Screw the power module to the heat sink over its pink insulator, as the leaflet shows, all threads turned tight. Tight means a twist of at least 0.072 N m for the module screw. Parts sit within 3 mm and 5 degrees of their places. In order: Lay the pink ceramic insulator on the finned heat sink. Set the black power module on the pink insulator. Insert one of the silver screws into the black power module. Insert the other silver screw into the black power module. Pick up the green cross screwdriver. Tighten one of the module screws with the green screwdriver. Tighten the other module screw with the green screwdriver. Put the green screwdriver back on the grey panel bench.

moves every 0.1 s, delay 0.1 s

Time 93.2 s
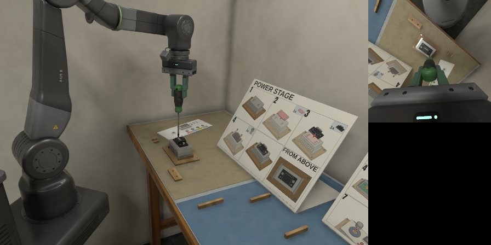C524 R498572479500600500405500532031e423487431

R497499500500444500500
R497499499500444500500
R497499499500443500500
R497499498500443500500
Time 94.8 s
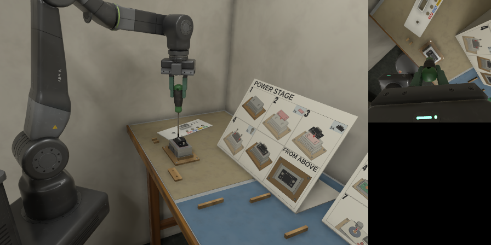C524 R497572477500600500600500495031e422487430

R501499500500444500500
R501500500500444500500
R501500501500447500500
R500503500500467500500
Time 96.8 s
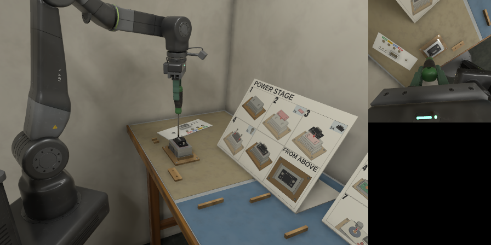C524 R496574478500600500476501403031e422487430

R500502501500557500500
R501502501500557500500
R501502501500558500500
R501502500500558500500
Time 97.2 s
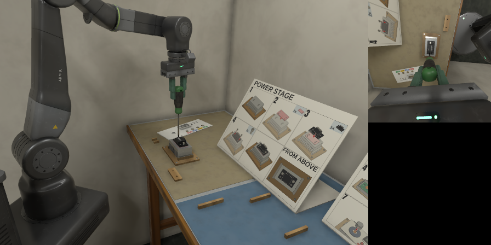C524 R497574479500600500411501454031e422487431

R501502500500558500500
R502502499500558500500
R501502499500554500500
R500502499500534500500
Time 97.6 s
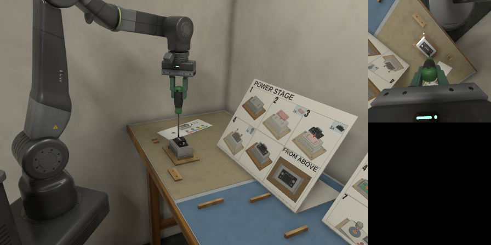C524 R498574479500600501407500537031e423487431

hold
hold
hold
R500498500
R500495500500497500500
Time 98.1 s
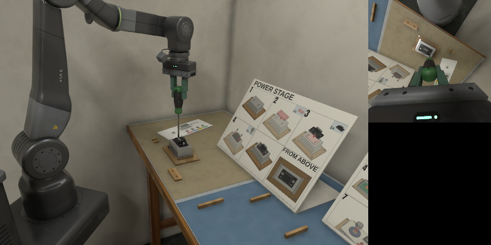C524 R498574479501600500416500554031e423487431

R499495500500477500500
R497497500499455500500
R496499501499446500500
R496499501500444500500
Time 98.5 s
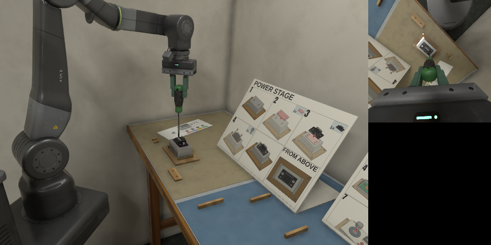C524 R498572479500600500402500522031e423487431

R497499499500443500500
R497499498500444500500
R497499498500444500500
R497499498500443500500
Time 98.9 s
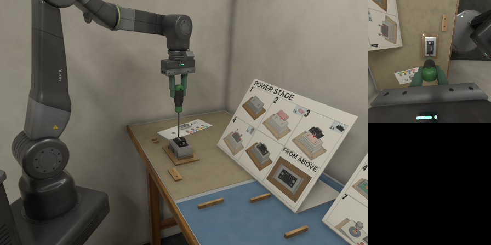C524 R497572479500600500419500441031e422487431

R498500498500443500500
R498500498500444500500
R499499497500444500500
R499499497499443500500
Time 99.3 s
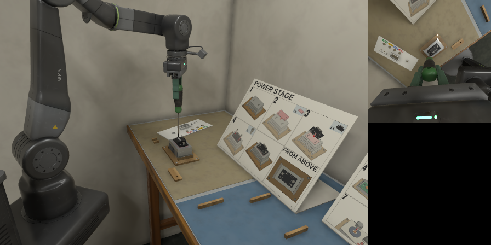C524 R496572478500600500491500400031e421487430

R500499497499443500500
R500499498500444500500
R501499498500444500500
R501499498500443500500
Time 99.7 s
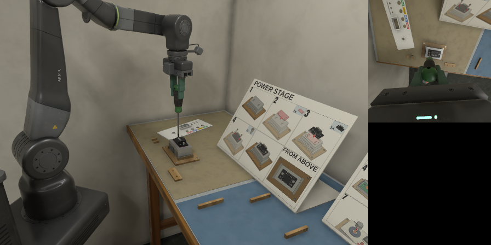C524 R496572477500600500569500428031e421487430

R501499499500443500500
R501499499500443499500
R502500499500444499500
R502499500500444500500
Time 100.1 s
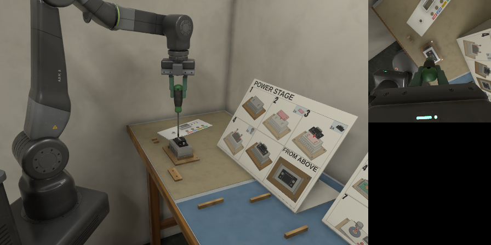C524 R497572477500600500600500506031e422487430

R501499501500443500500
R501500501500447500500
R500503500500467500500
R499506500500492500500
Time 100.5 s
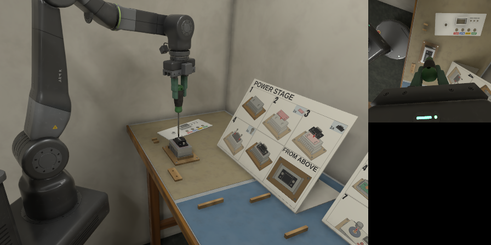C524 R498572477500600500563500578031e422487430

R498504499500522500500
R497502498500545500500
R497502498500555500500
R497502499499558500500
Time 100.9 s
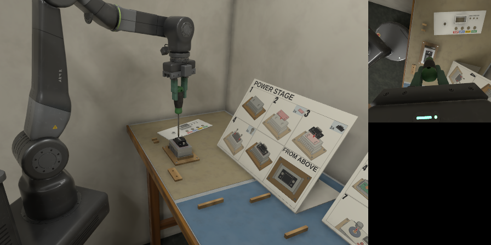C524 R498574477500600501579499561031e422487430

R497502500499558500500
R497502500500557500500
R497502500500557500500
R497502501500558500500
